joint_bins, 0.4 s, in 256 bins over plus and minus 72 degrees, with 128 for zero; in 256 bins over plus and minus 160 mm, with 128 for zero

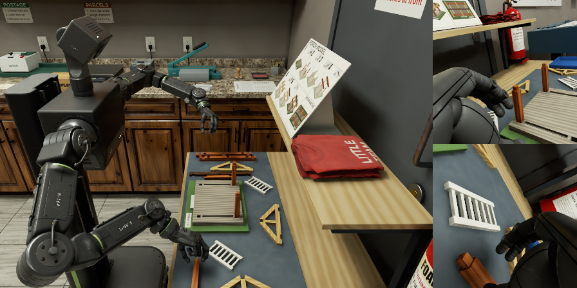R joints 14 71 -51 132 -1 -70 66, 420 -306 58, 20 -31 -93, 98 4 19, 34, tips 13 16 104, 20 62 106, 5 63 105, -8 34 56, -18 33 50. L joints 76 84 -92 107 154 -42 -47, 444 256 207, -13 -64 -76, -77 55 -32, 34, tips 12 -16 104, 20 -63 105, 5 -63 105, -8 -33 55, -18 -33 50. Torso joints 671. Base. Camera 481 -918 812, 0 87 -50, 100 0 0

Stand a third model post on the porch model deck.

128 127 128 127 127 128 128 109 128 128 128 128 128 128 128 128 128 128 128 128 128 128 128 128 128 128 128 128 128 128 108 128 128 128 128 128 128 128 128 128 128 128 128 128 128 128 128 128 128 128
